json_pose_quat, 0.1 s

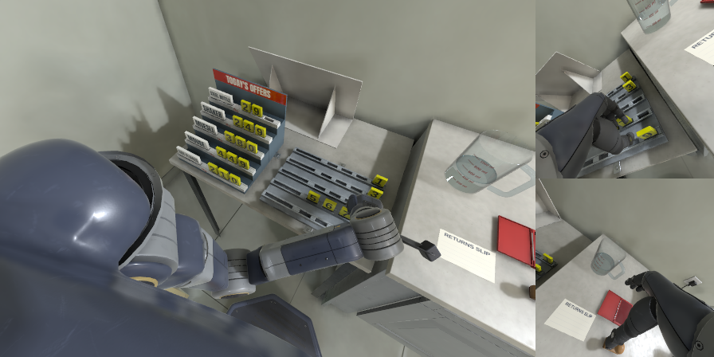R 516 -339 1119, 0 0 -100, 100 0 0, 96, tips 15 -12 123, 21 106 124, 4 106 125, -13 107 122, -28 104 102. L 425 -43 907, 3 1 -100, -99 -11 -4, 10, tips 15 -30 124, 15 -65 125, 6 -44 74, -10 -40 66, -21 -39 59. Base. Head 32 56. Camera 94 36 1470, 48 30 -83, 53 -85 0
{"right": {"position": [0.516, -0.339, 1.119], "rotation": [0.002, -0.707, -0.707, 0.000], "gripper": 0.096, "thumb": [0.015, -0.012, 0.123], "index": [0.021, 0.106, 0.124], "middle": [0.004, 0.106, 0.125], "ring": [-0.013, 0.107, 0.122], "little": [-0.028, 0.104, 0.102]}, "left": {"position": [0.425, -0.043, 0.907], "rotation": [0.015, -0.745, 0.667, -0.010], "gripper": 0.010, "thumb": [0.015, -0.030, 0.124], "index": [0.015, -0.065, 0.125], "middle": [0.006, -0.044, 0.074], "ring": [-0.010, -0.040, 0.066], "little": [-0.021, -0.039, 0.059]}, "base": [0.000, 0.000, 0.000], "head": [0.561, 0.970]}

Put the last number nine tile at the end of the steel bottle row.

{"right": {"rotation": [0.001, -0.707, -0.707, 0.000]}, "left": {"position": [0.418, -0.059, 0.877], "rotation": [0.013, -0.745, 0.667, -0.010], "gripper": 0.009, "thumb": [0.015, -0.029, 0.124], "index": [0.015, -0.064, 0.125], "middle": [0.006, -0.044, 0.075], "ring": [-0.010, -0.040, 0.065]}, "base": [0.000, 0.000, -0.001], "head": [0.559, 0.970]}
